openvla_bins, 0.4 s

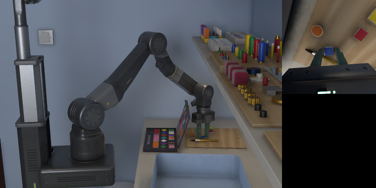R 309 205 1977, 2 97 25, 86 -15 49, 37. Base. Camera 731, -2 -97 -25

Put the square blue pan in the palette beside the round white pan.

128 128 128 128 128 128 0 128 128 128
